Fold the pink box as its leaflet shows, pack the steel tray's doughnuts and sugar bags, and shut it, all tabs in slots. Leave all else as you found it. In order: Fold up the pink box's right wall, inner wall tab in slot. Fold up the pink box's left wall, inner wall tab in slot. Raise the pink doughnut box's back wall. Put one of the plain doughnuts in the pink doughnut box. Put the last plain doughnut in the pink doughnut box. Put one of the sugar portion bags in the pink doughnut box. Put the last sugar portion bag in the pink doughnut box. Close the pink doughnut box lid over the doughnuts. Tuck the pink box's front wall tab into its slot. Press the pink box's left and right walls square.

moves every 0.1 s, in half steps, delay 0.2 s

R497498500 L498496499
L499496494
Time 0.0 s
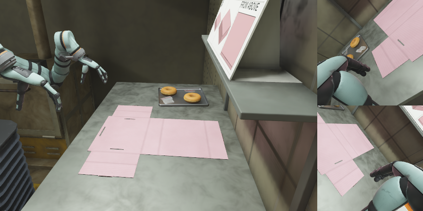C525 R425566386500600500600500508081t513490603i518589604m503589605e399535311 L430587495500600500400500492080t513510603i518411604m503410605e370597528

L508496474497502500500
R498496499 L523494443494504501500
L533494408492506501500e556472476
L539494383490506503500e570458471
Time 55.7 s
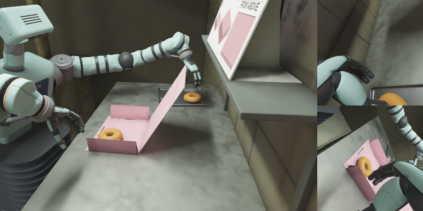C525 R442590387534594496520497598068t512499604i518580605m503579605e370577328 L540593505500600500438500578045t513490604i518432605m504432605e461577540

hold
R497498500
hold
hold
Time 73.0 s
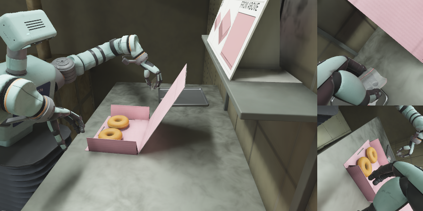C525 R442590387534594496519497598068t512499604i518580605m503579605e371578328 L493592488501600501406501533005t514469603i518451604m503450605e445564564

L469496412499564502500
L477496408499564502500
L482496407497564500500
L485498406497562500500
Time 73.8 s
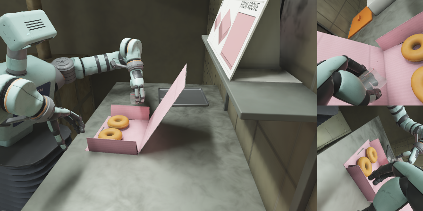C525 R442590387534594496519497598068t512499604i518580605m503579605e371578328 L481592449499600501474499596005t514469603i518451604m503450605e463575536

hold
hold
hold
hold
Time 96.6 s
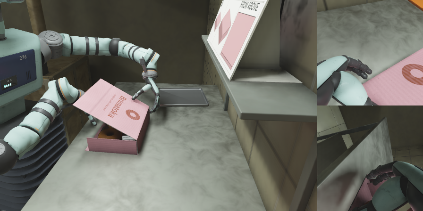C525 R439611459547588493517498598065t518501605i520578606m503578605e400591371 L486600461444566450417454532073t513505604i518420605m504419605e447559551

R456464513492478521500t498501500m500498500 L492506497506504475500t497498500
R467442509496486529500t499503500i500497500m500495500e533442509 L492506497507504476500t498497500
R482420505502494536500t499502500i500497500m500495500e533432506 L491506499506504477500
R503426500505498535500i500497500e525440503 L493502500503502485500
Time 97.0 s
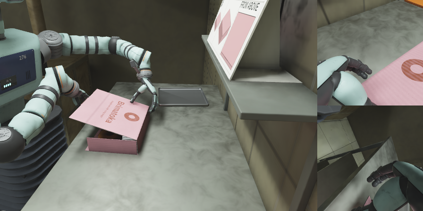C525 R428605462533594495502505600053t513507605i518573606m503573605e407580373 L485601461456579456411469533071t512504604i518420605m504419605e446558553

R520448497504500532500t500506500i500497500
R533474494505500528500t501519497i500488499m500494499 Lt499498501
R536496494504500522500t500501500i500499500m500499500
R522502496502500514500t500494500m500501500
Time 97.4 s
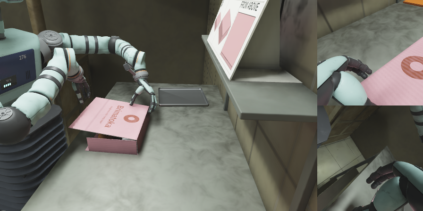C525 R430592462509600498500502600045t513512605i518569606m503569605e411570373 L485602461463583459409476533070t512502604i518420605m504419605e446558554

R506500499
Rt500495500
Lt500498500
hold
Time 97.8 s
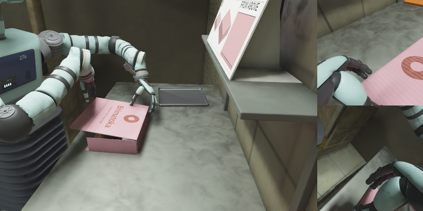C525 R434592462500600500499500600045t513511605i518568606m503568605e412570374 L485602461463583459409476534070t512502605i518420605m504419605e446558554

Lt500499500
L500500497
L500502497t500499500
L498500499
hold
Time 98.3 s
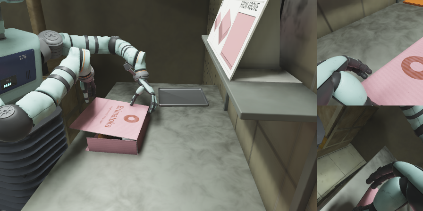C525 R434592462500600500499500600046t513510605i518569606m503569605e412571374 L485602461463583459409476534070t512502605i518420605m504419605e446559554

hold
R498502499 Lt500499500
R498520499
R497540498
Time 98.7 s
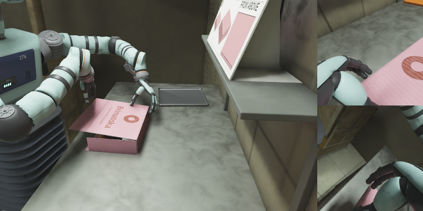C525 R434593462500600500499500600046t513510605i518569606m503569605e412571374 L485603461463583459409476534070t512502604i518420605m504419605e446559554

R497546498
R496544499
R496542499 Lt500501500
R496538499
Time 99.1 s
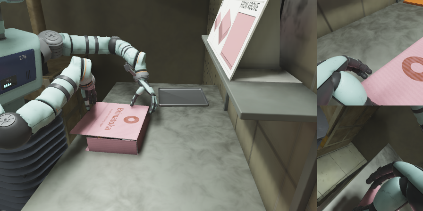C525 R434603462500600500499500600046t513510605i518569606m503569605e409578374 L485603461463583459409476534069t513501604i518420605m504419605e446559554

R498536499e487532505
R498532499m501501501e488530506
R498528499
R498522499
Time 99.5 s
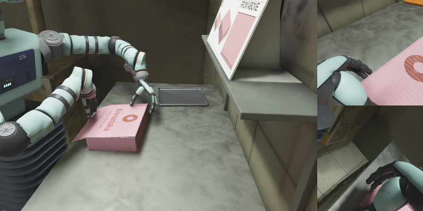C525 R434611462500600500499500600046t513510605i518569606m503568605e406584375 L485603461463583459409476534070t512503604i518420605m504419605e446559554

R501510498498500496500
R503498500499500492500
R507494497499500487500t499500500m499500500
R512496496498500482500t498500500 Li499501501
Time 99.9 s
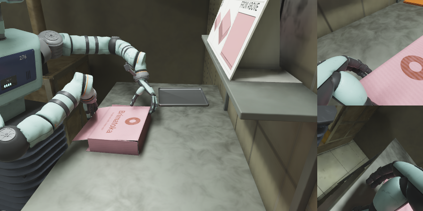C525 R434614462503600499499501600047t514510605i518569606m504569606e406586375 L485603461463583459409476534071t512503604i518419605m504419605e446559554

R517500497498500479500
R518504495498500479500t496500500 Li499504501m500503500
R521506495496500478500m500499499 Li500507502m500506501
R522504496496500478500t494500499m499499499 Li500509502m500508501
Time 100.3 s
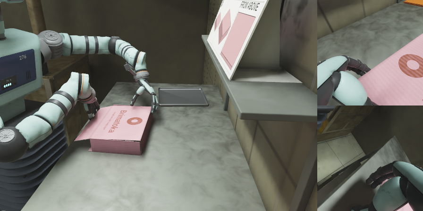C525 R438614461518598497500503600047t516510605i518569606m504570606e405587374 L486602461463583458409476533076t512503604i517413604m503414605e446559554

R524500497497500480500 Li500511502m500510501
R522498496499498484500t493500499 Li500512502m500510501
R518496495500498490500 Lt500497500i500506501m500504500
R514494498499500494500 Lt499488501i500506501
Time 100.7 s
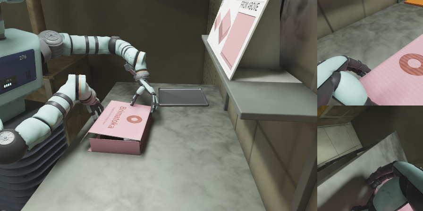C525 R443615461532595495500505600047t514510604i518569606m503568605e404589375 L486602461463583458409476533074t514505604i517418605m503419605e446559554

R508494499t494500500 Lt499481502i500509502m501503500
Rm500501501 Lt499482502i501508501
Lt499485501i501508501m500503500
hold
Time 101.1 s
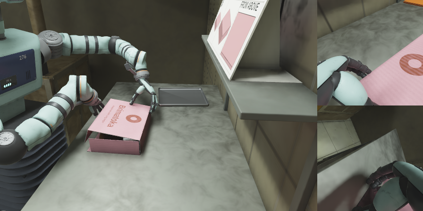C525 R445615460534594495500505600047t513509604i518569606m503569605e404589375 L485602461462583459409475534070t515502605i517419606m503419605e446558553

R501494498 Li500507501
R505494496500498500500 Lt497490501i500506501m500502500
R509494494 Lt497493501i501504501m500501500
R508496496500498497500 L497510498502500497500t497495500i501503500
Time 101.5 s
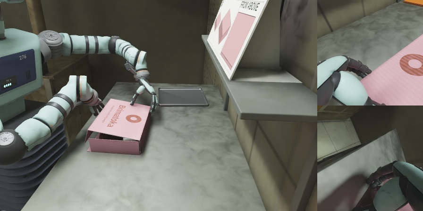C525 R446615460534594495500505600047t513509605i518569606m503569606e404589375 L485602461462583459409475534069t516501605i517419606m503419605e446558553

R507496497498498496500 L497514498503500495500t497496500i501503500m501500500
Rm499500499 L496516499503500495500t496495500
L496518499503502495500t496496501
R504498498500500497500 Lt496497501i500502501
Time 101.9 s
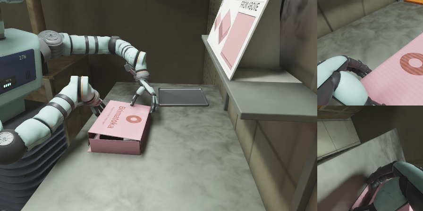C525 R447615459536593495499506600047t512510605i518569606m503569606e404588375 L485603461463584460409476533070t517501604i518419605m504419605e446559553

R508498499501500496500m501500500 L498504499
R510498497t497499499 L496504499501500498500t498500500i500501500
R511500498 Lt498497500i500504501
Lt498493500i500507501m500503500
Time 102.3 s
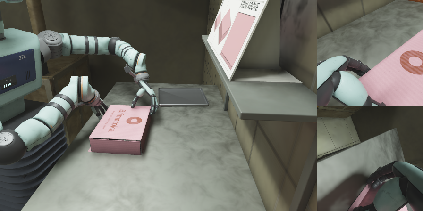C525 R448615459537593495499506600047t513510604i518569606m504569605e404589375 L486605461464585461409477533069t515499605i518417605m504418605e446559553

L497504498t498490500i499509501m500504500
R498498499m498500501
R494498498t495500500e496508502 Lt498492500i500508501
Lt498495500i500506501m500502500
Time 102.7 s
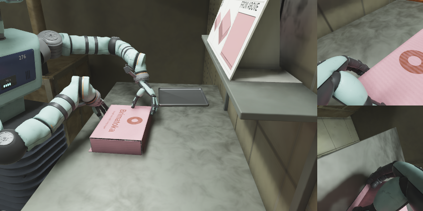C525 R449615459537593495499506600047t513510604i518569606m504569605e404589375 L486605461464585461409477533068t515499605i517417605m504418605e446559553

Lt497497500i500504501
Lt497498500i500503501m500501500
R498498499t498499500i500500499 Lt497499500
R496498499 Lt497500500i500503500m500501500
R486496500t499499501 Lt497501500
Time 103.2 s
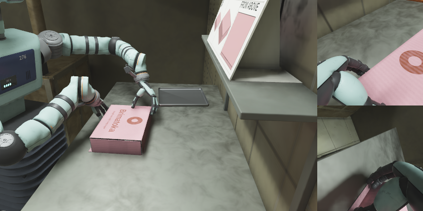C525 R448616459537593495499505600047t511510604i518569605m503569605e403590375 L486605461464585461409477533069t516499605i518417605m504418605e446559553

R473488496t499497501i500503500m500502500 L496502499i500502500
R458466476t502492501i500508501m500508500 L498492499m500499500
R447444453t503488500i500513501m501513500 L502478504t497500500m500499500
R443434442t503485498i500513500m501517499 L502456526t499502500i500499501m500498501
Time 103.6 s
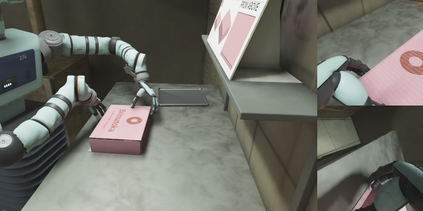C525 R443612457538593495499505600054t510506605i518572605m503572606e402588372 L486604461464585461409476533069t514500605i518418605m504419605e446559553

R443436442t501488498i500510499m500513499 L500442549t500507499i500495500m500495500
R450446453i500508498 L499436560t500509499i500493499m500493500
R463458466m500503500 L499438560t500508499
R481478482 L499450550i500497499
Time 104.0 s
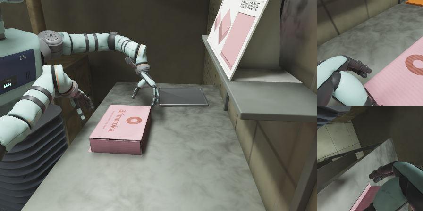C525 R431599446538592496499505600081t512491603i518587605m503588605e398579359 L487594470465585461408477533080t513506604i518414605m504413605e443552560

R493492493e497500498 L501462537
L499478519
hold
hold
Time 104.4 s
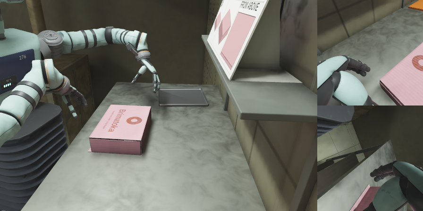C525 R429597444537593495499505600081t512490603i518589604m503590605e397577356 L487586478464585461409477534080t513510603i518411604m504411605e439548565

hold
hold
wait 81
R508494481507516505500t500503501i500497501m500498500 L493502500500496497500t500496501i500503501m500501500
R519492459515534513500t500509501i500490501m500495500 L488510499501494496500t500491501i500509501m500505500
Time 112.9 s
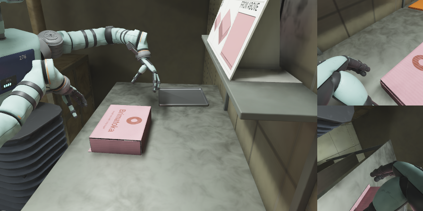C525 R429597444537593495499505600081t512490603i518589604m503590605e397577356 L487586478464585461409477534080t513510603i518411604m504411605e439548565

R524492446522546518500i500491501m500495500 L484514498500492493500
R529492438523552519500i500494500m500495500 L482514497500490493500i500506500m500505500
R532490434525556520500m500495500 L482516497499490494500t500498500m500505500
R531490436525556520500t500503500i500498500m500499500e451506468 L482518497499490494500m499500500
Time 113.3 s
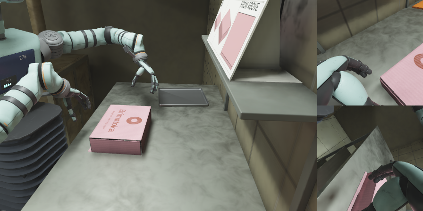C525 R434596433525597499531493595071t512498604i518580605m504584605e388578348 L485589478471587459406481528071t513502604i518420605m504416605e437548567

R531492436525556520500t500501500i500500501m500497500 L481518499500490493500m500504500
R531492436524556522500 L481518499500490493500m500503500
R531492436524554522500t500499500 L484518498500490493500
R532492437525556520500 L485518497499490492500
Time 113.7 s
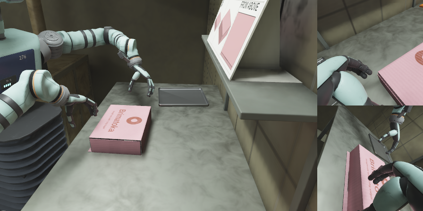C525 R441594419511599511569484570068t512500604i518580606m504581605e378577342 L481594478478588457403486520068t513501604i518421605m503420605e435549569

R535494439525556520500i500500499 L483518496499490492500
R542498444525556520500 L483518496499490494500
R549504454523556519500e504508505 L485520497499490494500
R556508466523554519500 L485520497500490493500
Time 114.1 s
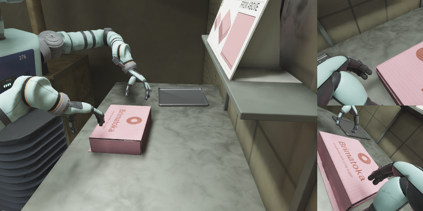C525 R449593406503596529594488532068t512499604i518579605m504580605e372575338 L479598477486588455401491513067t513501604i518421605m504421605e435552570

R561516477525554520500 L486520495500490493500
R560524488523552519500 L486520495499490494500e506516492
R548538497512534511500 L486520495
R534548504503512502500 L489518495500498497500
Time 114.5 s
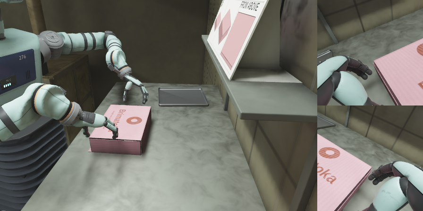C525 R462597400504589545600501490068t512499604i518580605m504580605e377578342 L476604476494588454400496505067t513501604i518421605m504421605e435555569

R519540508500502500500 L492512494
R506528509 L493508495
R499514512 L496502492
R498502513 L496498488
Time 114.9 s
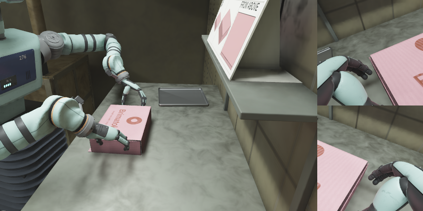C525 R467606401504588547599503485068t512499604i518580605m504580605e380583346 L475607475496588453400497504067t513501604i518421605m504421605e435558569

R499498512 L496496488
R500496510 L497498490
R499496509 L497498493
L496496495
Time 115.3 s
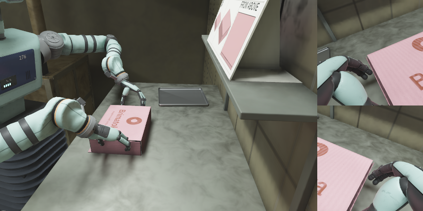C525 R468607403504588546599503485068t512499604i518580605m504580605e381584347 L474607473496588453400497504067t512501604i518421605m504421605e437559567

Rt502500500
R498498503i501499501
hold
Rt503500501i502499501 Lt502500500
L498498499i502500501
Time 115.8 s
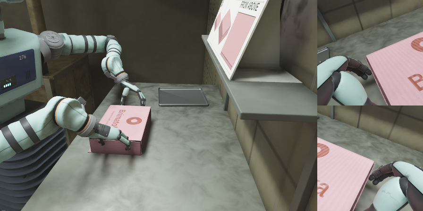C525 R468607404505589546599503485068t511499604i517580605m504580605e381584347 L474607472496588454400497504067t511501604i517421605m504421605e437559567

R496496492 L499496509t503500500
R495488479t503496500i502503500m500503500 L498488520t503502500i502497500m500498500
R487462469t501491498i500508499m500509500 L493462531t501508500i501492499m500492500
R480436466t500491498i499509498m500509500 L486436537t499510499i499491499m500490500
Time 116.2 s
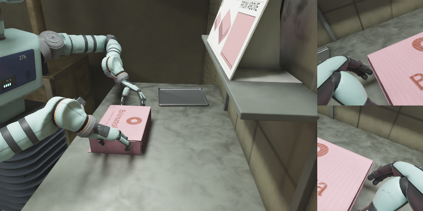C525 R467606402505588546599503485070t514498605i519580606m504580605e380583346 L475606475496588453400497504068t514501604i519420606m503420605e436558568

R475424466t499494499 L485424538
R475426466 L488424538
R482438470 L488438531
R488454479 L487454522
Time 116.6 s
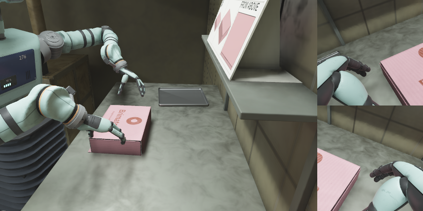C525 R463592394505589546599503485081t513489603i518589604m504589605e376573340 L472592483496588453400498504080t513510603i518412605m503411605e428545576

R494474488 L491474513
hold
hold
hold
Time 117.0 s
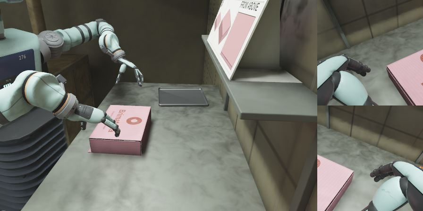C525 R461586391505589546599503485081t513490603i518589604m504589605e375569338 L471586486496588453400497504080t513511603i518413605m503411605e424540578

hold
hold
L498496503
hold
L497496500
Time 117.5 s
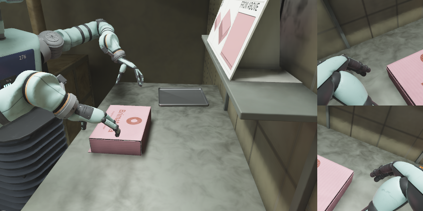C525 R461586391505588546599503485081t513490603i518589604m504589605e375569338 L471586486496588453400497504080t513511603i518413605m503411605e424540578

hold
hold
hold
hold
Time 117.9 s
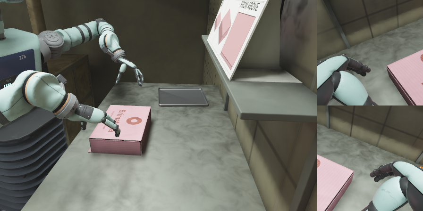C525 R461586391504588546599503485081t513490603i518589604m504589605e375569338 L471586486496588453400497504080t513511603i518413605m503411605e424540578

hold
hold
hold
hold
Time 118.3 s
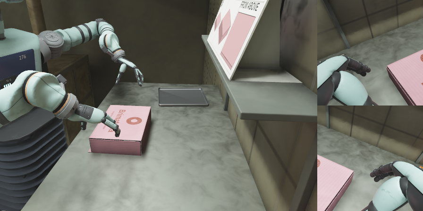C525 R461586391504588546599503485081t513490603i518589604m504589605e375569338 L471586486496588453400497504080t513511603i518413605m503411605e424540578

done
